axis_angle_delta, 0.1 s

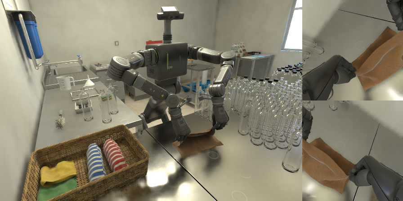R 429 -269 86, -31 18 -93, 94 -8 -33, 0, tips 13 42 124, 22 51 126, 2 46 125, -13 47 121, -27 49 109. L 473 -51 83, -30 12 -95, -88 34 32, 0, tips 15 -49 123, 24 -54 127, 4 -50 126, -12 -47 122, -28 -48 109. Base. Camera 944 -806 604, -77 52 -38, 57 82 -4

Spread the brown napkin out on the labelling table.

right position: 1.7 -0.6 -2.2; rotation: -0.39 0.91 0.14 3.3; thumb: 0.6 3.0 -1.6; index: -0.3 -2.0 -0.9; middle: 0.2 -0.8 -0.4; ring: 0.0 0.0 0.0; little: 0.0 0.0 0.0
left position: 1.6 -0.6 -2.1; rotation: 0.43 0.90 -0.01 2.8; thumb: 0.4 -2.7 -1.5; index: -0.5 2.1 -0.9; middle: 0.1 0.9 -0.5; ring: 0.0 0.0 0.0; little: 0.0 -0.1 0.0
base: 0.0 0.0 0.0
